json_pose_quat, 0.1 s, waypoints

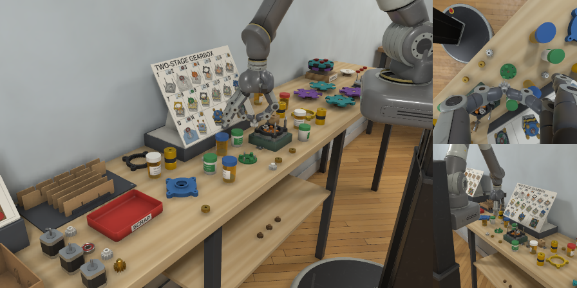R 480 34 155, -1 -1 -100, 91 42 -1, 6, tips 0 -17 158, 30 101 174, 0 13 160, -30 95 176. Base. Camera 221 1211 647, 28 -85 -44, -95 -32 1
{"arm": {"position": [0.480, 0.034, 0.155], "rotation": [0.000, 0.539, 0.842, -0.005], "gripper": 0.006, "thumb": [0.000, -0.017, 0.158], "index": [0.030, 0.101, 0.174], "middle": [0.000, 0.013, 0.160], "ring": [-0.030, 0.095, 0.176]}, "base": [0.000, 0.000, 0.000]}

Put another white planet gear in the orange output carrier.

{"arm": {"position": [0.474, 0.007, 0.155], "rotation": [0.001, 0.461, 0.888, -0.006], "gripper": 0.000, "thumb": [0.000, -0.013, 0.156], "middle": [0.000, 0.007, 0.157], "ring": [-0.030, 0.096, 0.176]}}
